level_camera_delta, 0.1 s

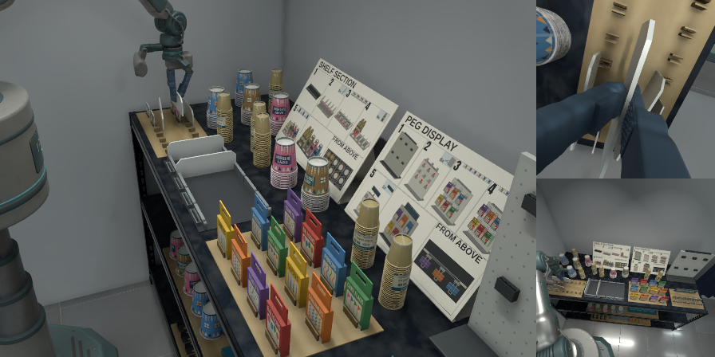R -296 635 1600, 0 100 -1, -92 -1 -40, 3. Base. Camera 746, 1 51 86, 100 -2 0

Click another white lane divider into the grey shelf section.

R501497497500501500497 B500500500
